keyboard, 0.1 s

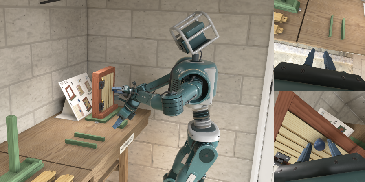R -145 622 2373, -95 2 31, 25 65 72, 52. L -83 604 1590, -51 84 20, 35 -1 94, 30. Base. Camera 804, 1 25 97, 100 -4 0

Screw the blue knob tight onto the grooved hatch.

R> w1 i12 l4
